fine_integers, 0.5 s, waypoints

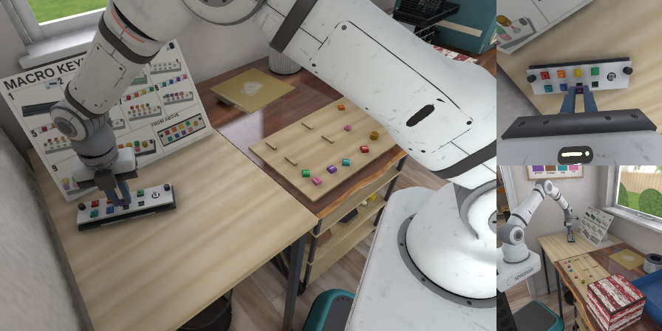R 678 128 56, 1 0 -100, -71 -71 -1, 15. Base. Camera 202 366 577, 37 -61 -70, -87 -49 -4
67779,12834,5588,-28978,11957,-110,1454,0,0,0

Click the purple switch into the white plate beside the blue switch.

67823,12844,4238,-28979,11957,-110,41,12,-3,0
